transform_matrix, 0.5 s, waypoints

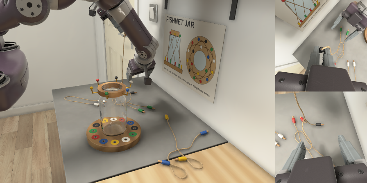R 575 31 145, 14 68 -72, 98 -2 17, 79. L 546 143 328, 51 -28 -81, -78 -54 -31, 12. Base. Camera 235 -812 487, 34 84 -42, 93 -37 0
right matrix: -0.106 0.985 0.138 0.575 0.733 -0.016 0.680 0.031 0.672 0.173 -0.720 0.145; gripper: 0.079
left matrix: 0.357 -0.782 0.512 0.546 -0.793 -0.543 -0.276 0.143 0.494 -0.307 -0.814 0.328; gripper: 0.012
base: 0.000 0.000 0.000

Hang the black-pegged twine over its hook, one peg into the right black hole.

right matrix: -0.174 0.983 -0.058 0.550 0.693 0.164 0.702 0.040 0.699 0.082 -0.710 0.108
left matrix: 0.485 -0.736 0.473 0.518 -0.656 -0.664 -0.360 0.134 0.578 -0.135 -0.804 0.375; gripper: 0.000
